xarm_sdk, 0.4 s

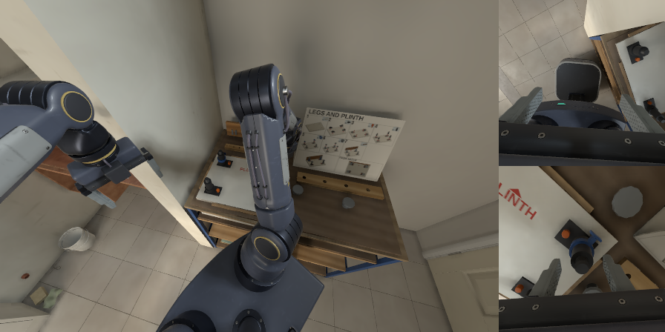R 255 -512 118, 0 -1 -100, -24 -97 1, 59. L 377 -15 366, 0 0 -100, 0 -100 0, 110. Base. Head -46 52. Camera 24 -56 726, 42 -44 -79, -73 -69 0
right.set_servo_cartesian([255.5, -511.5, 118.2, 179.7, 0.1, -13.7])
right.set_gripper_position(456)
left.set_servo_cartesian([377.1, -14.7, 365.9, -179.9, 0.1, 0.0])
left.set_gripper_position(850)
base.move(0.0, 0.0, 0.0)
head.move(-46.5, 52.1)

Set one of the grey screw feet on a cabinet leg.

right.set_servo_cartesian([194.1, -527.1, 139.3, 179.7, 0.0, 14.5])
right.set_gripper_position(525)
left.set_servo_cartesian([377.4, -14.6, 365.8, -180.0, 0.1, 0.0])
head.move(-46.4, 52.1)
